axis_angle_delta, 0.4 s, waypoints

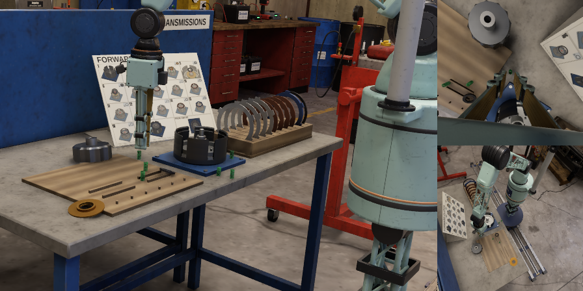R 654 368 51, 0 0 -100, 45 -89 0, 24. Camera -522 1673 535, 55 -79 -27, -81 -59 8

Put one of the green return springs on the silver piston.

position: 0.1 0.0 -2.3; rotation: 0.41 -0.91 0.04 0.1; gripper: 2.4
